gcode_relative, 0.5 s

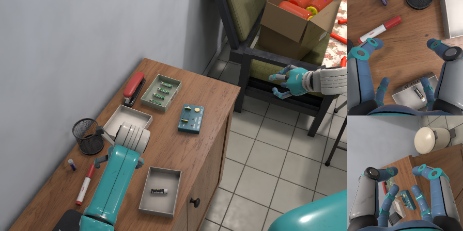R 576 -93 133, 74 22 -64, -64 55 -54, 38, tips 0 -26 123, 26 0 124, 0 26 123, -25 0 124. L 471 476 100, 31 24 -92, 94 -25 25, 96, tips 0 55 123, 55 0 123, 0 -55 123, -55 0 123. Camera -47 456 926, 60 -18 -78, -33 -94 -4

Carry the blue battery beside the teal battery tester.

T1 G91 G1 X0.0 Y0.0 Z0.0 A0.0 B0.0 C0.0 S38.1
T2 G91 G1 X36.6 Y54.1 Z5.5 A5.9 B-9.2 C3.0 S77.0
T2 M100 (thumb) 0.0 -5.6 0.2
T2 M100 (index) -7.9 0.0 -0.1
T2 M100 (middle) 0.0 6.5 -0.1
T2 M100 (ring) 7.9 0.0 -0.1
